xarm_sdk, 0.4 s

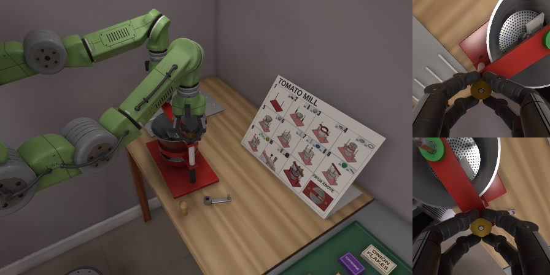R 560 -201 222, 0 -1 -100, 67 -74 1, 3, tips 19 -10 146, 18 9 146, -18 8 146, -18 -8 145. L 639 15 222, 0 0 -100, -84 -54 0, 2, tips 19 9 146, 18 -9 147, -18 -10 146, -18 10 146. Base. Camera 101 -698 794, 55 52 -65, 68 -73 0
right.set_servo_cartesian([560.2, -200.8, 221.9, 179.6, 0.2, 41.9])
right.set_gripper_position(19)
right.move_thumb(18.5, -10.0, 145.8)
right.move_index(18.4, 8.8, 146.2)
right.move_middle(-18.4, 8.0, 146.2)
right.move_ring(-18.4, -7.8, 145.3)
left.set_servo_cartesian([639.1, 15.5, 221.7, -179.8, 0.2, -57.5])
left.set_gripper_position(13)
left.move_thumb(18.6, 8.7, 146.3)
left.move_index(18.4, -9.2, 146.6)
left.move_middle(-18.4, -10.0, 145.8)
left.move_ring(-18.4, 10.1, 146.0)
base.move(0.0, 0.0, 0.0)

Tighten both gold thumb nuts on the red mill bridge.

right.set_servo_cartesian([559.4, -200.5, 219.8, 179.6, 0.2, 52.0])
right.set_gripper_position(100)
right.move_thumb(18.5, -16.6, 146.4)
right.move_index(18.4, 16.5, 146.7)
right.move_middle(-18.4, 16.6, 146.3)
right.move_ring(-18.4, -16.4, 146.8)
left.set_servo_cartesian([638.6, 15.3, 220.8, -179.8, 0.2, -47.5])
left.set_gripper_position(95)
left.move_thumb(18.6, 16.4, 146.3)
left.move_index(18.4, -16.1, 146.4)
left.move_middle(-18.4, -16.2, 145.9)
left.move_ring(-18.4, 16.5, 146.1)
base.move(-0.1, 0.0, 0.0)
